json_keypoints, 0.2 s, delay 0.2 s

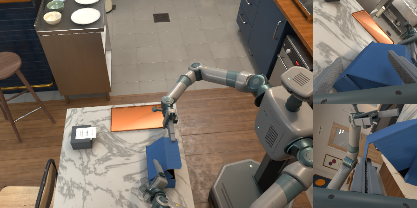R 597 -104 167, 15 99 0, 22 -3 -98, 2. L 753 34 147, 0 -89 -45, -64 -35 69, 108. Base. Camera 870 715 1439, -15 -64 -75, -97 23 -1
{"right": {"points": [579.7, -223.0, 167.3, 594.8, -103.9, 177.9, 599.6, -104.6, 156.6]}, "left": {"points": [752.9, 140.6, 201.7, 711.8, 11.3, 191.4, 794.0, 55.8, 103.5]}, "base": [0.0, 0.0, 0.000]}

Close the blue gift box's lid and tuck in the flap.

{"right": {"points": [586.6, -224.3, 151.3, 598.6, -104.8, 159.8, 609.4, -106.3, 143.0]}, "left": {"points": [744.5, 71.3, 164.4, 688.9, -52.8, 169.0, 767.0, -25.1, 71.0]}, "base": [0.0, 0.1, 0.000]}
